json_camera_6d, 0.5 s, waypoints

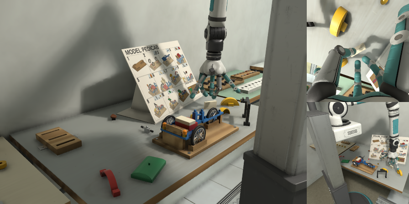R 244 -33 1128, 0 95 31, -37 -29 88, 25, tips 0 -21 147, 113 -37 129, 12 16 146, -12 16 146, -111 -36 131. Base. Camera 388, 0 -95 -31
{"arm": {"position": [0.244, -0.033, 1.128], "rotation": [-0.928, 0.117, -0.354, -0.373, -0.292, 0.881], "gripper": 0.025, "thumb": [0.000, -0.021, 0.147], "index": [0.113, -0.037, 0.129], "middle": [0.012, 0.016, 0.146], "ring": [-0.012, 0.016, 0.146], "little": [-0.111, -0.036, 0.131]}, "base": [0.000, 0.000, 0.000]}

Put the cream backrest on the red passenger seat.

{"arm": {"position": [0.245, -0.005, 1.140], "rotation": [-0.937, 0.111, -0.331, -0.349, -0.297, 0.889], "gripper": 0.025, "thumb": [0.000, -0.021, 0.146], "index": [0.113, -0.037, 0.129], "middle": [0.012, 0.017, 0.146], "ring": [-0.012, 0.016, 0.146], "little": [-0.113, -0.037, 0.129]}, "base": [0.000, 0.000, 0.000]}
